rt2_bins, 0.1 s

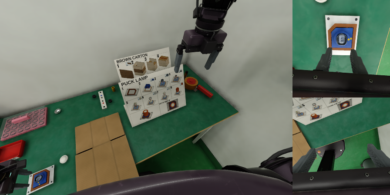R 445 -234 438, 0 0 -100, 0 -100 0, 110. L 247 506 73, 0 0 -100, -98 -20 0, 38. Base. Camera 129 -11 691, 62 -10 -78, -16 -99 0

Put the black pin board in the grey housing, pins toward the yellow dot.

0 128 128 128 128 128 128 0 126 142 128 128 128 115 166 128 128 128
